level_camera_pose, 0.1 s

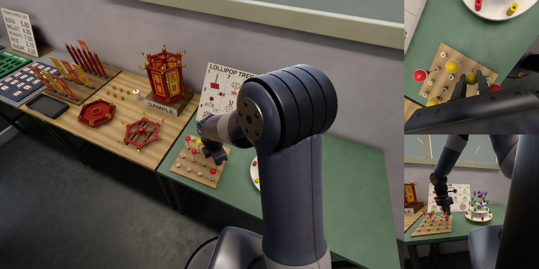R 63 662 376, 17 98 6, 39 -1 -92, 25. Base. Camera 757, 0 80 61, 100 0 0
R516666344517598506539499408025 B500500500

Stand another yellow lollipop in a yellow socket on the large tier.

R516661344517598506539499408019
